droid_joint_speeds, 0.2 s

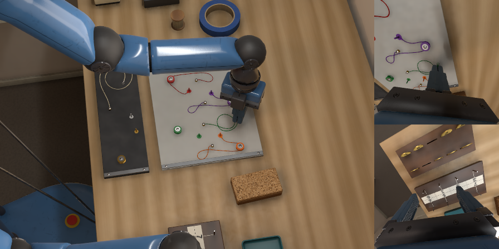R joints -4 8 100 0 -109 4, 481 -188 93, 0 0 -100, 0 100 0, 94. L joints 8 28 60 9 -92 -114, 583 253 29, -4 -16 -99, 96 -28 0, 1. Torso joints 727. Base. Camera 538 -501 1372, -5 47 -88, 100 7 -2

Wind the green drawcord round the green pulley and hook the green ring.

[0.00, 0.00, 0.00, 0.00, 0.00, 0.00, 0.00, 0.00, -0.01, 0.02, 0.00, -0.01, 0.00, 1.00, 0.000, 0.000, 0.000, 0.00]
